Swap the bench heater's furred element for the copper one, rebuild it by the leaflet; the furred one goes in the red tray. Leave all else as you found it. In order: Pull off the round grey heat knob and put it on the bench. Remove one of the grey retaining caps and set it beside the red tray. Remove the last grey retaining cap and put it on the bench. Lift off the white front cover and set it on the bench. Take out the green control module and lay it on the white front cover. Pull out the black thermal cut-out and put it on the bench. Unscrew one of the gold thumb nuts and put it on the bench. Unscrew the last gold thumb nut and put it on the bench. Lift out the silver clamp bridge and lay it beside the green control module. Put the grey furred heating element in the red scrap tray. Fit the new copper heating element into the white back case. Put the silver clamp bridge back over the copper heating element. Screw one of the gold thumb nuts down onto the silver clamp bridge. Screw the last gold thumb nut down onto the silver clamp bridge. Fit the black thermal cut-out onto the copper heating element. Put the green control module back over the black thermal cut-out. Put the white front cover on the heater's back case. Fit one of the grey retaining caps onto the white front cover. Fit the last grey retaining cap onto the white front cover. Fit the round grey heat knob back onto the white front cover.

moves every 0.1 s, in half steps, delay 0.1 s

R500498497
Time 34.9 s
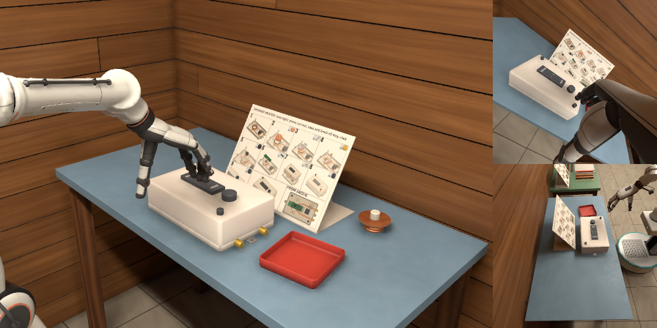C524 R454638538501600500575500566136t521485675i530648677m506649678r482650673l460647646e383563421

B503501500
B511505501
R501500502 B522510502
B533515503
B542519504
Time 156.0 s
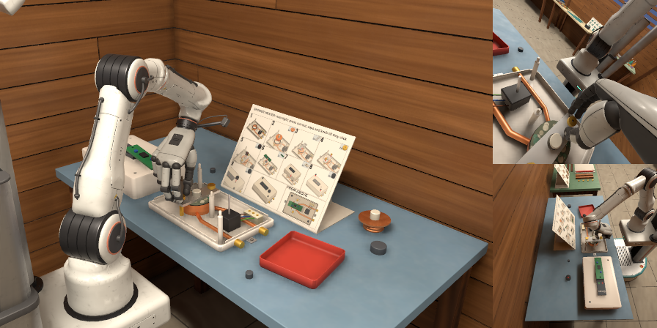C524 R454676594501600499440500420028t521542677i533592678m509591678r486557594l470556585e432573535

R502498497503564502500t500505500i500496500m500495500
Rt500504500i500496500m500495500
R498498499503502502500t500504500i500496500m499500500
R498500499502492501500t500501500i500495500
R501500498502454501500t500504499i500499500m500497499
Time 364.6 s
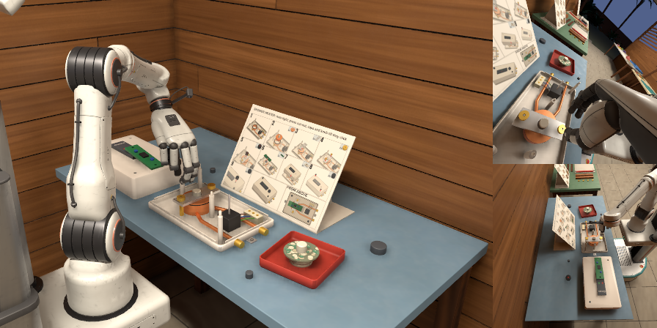C524 R455659594499600500554501416035t521539677i534595678m509594678r486557594l470555585e419566520

Rt500486502i498518503m498485489
Rt500466502i494536502m498470465
Rt500455499i494544498m500470443
Rt500461496i490535495m501484444
Rt501477496m502498466
Rm501501486
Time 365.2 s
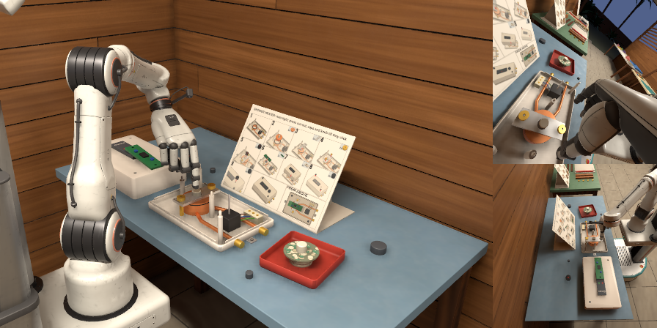C524 R455659594499600500554501416092t521490676i524646677m508561613r486557594l470555585e419566520

hold
Rt500499500m500500498
hold
hold
R499492512t500510501i500496501
R499486527500498500500t500512502i500490502
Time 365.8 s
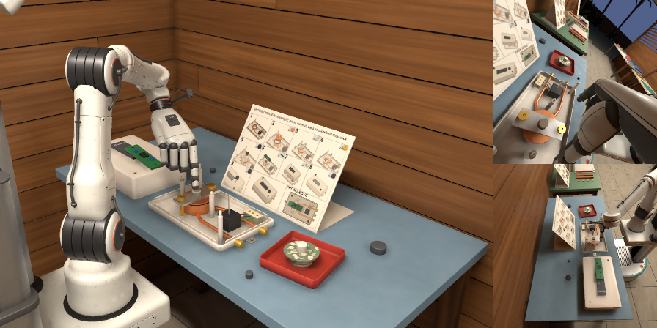C524 R455658595499600500554501416097t522486676i522646677m509562606r486557594l470555585e419566521

R499488537500486500500t500512501i500487501
R499494542500474500500t499512500i499492499
R496496555501460498500t500511500i500496498
R497498570503452500500t500511500i500494499
R497498580503450500500t500511500i500489500
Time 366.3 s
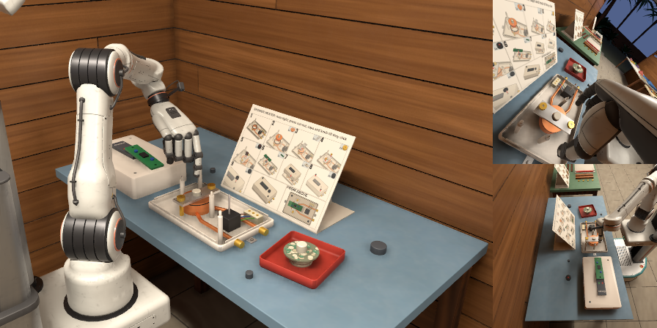C524 R454657609499600499576500435069t522506677i522630678m509562605r486557594l470555585e418568527

R498498586503448500500t500511500i500488500
R495498589504448501500t500510500i500488500
R495498589504450501500t500508497i500488494
R496500588504448501500t500509491i500488488
R495502589504446501500t500509484i501488480
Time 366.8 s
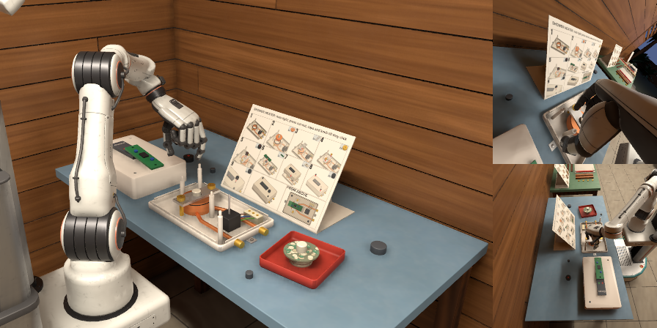C524 R453657634499600498598500478042t522522674i522608672m509562605r486557594l470555585e417572536

R495502589506448499500t500507486i500496491
R494506588507454500500i501497492
R495508589506452502500t501507494i501495496
R496510588506450502500t501502495i501499496
R495510589506450502500t502501497
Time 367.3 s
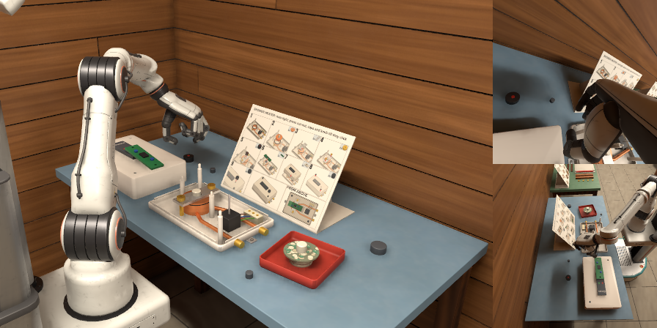C524 R451660659499600498597501525026t522533657i523599657m509562605r486557594l470555585e418577545

R495512586507450500500t501498499
R497516583507450500500
R498518579506454502500
R497524580506456502500
R497532580507458500500
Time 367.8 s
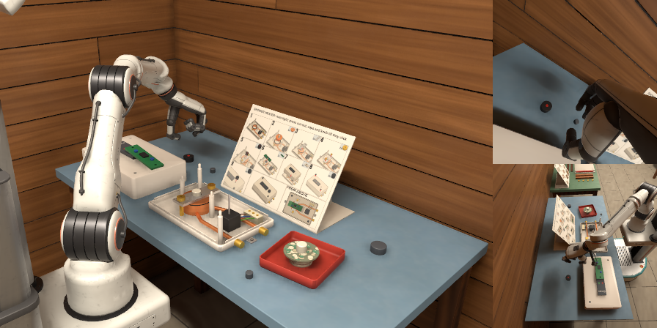C524 R450665682500600498576502565030t523531656i523602657m509562605r486557594l470555585e421586556

R497540570507462500500
R498546559506468502500
R499552544506478502500
R500554530506484502500
R500550517504488501500
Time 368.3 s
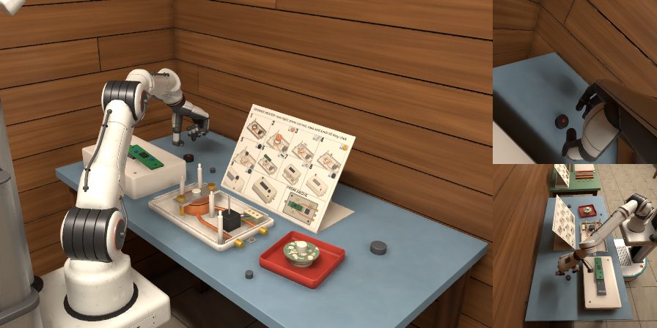C524 R449679698500600498555501584030t523531656i523602657m509562605r486557594l470555585e424597566

R500540510504492501500
R499532504
R500524500
R500512500
hold
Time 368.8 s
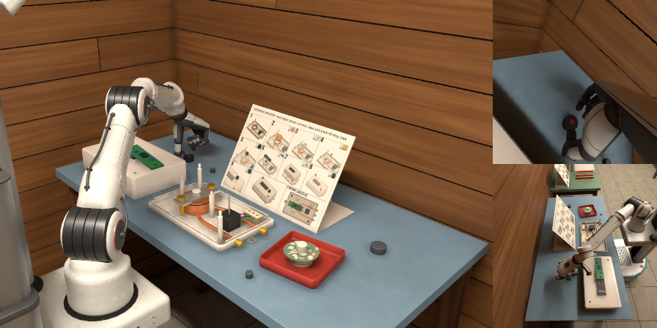C524 R449688700499600500552501586030t523531656i523602657m509562605r486557594l470555585e425600568

R500496497
hold
hold
R501500496
R502502494
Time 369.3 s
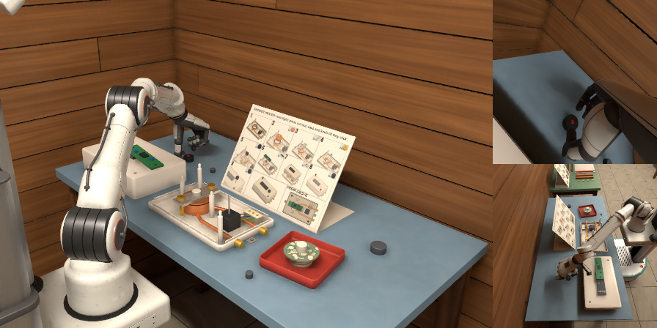C524 R449688700499600500552500585030t523531656i523602657m509562605r486557594l470555585e425600568

R504506495
R502508497
R500510497
R500508497
R500508497
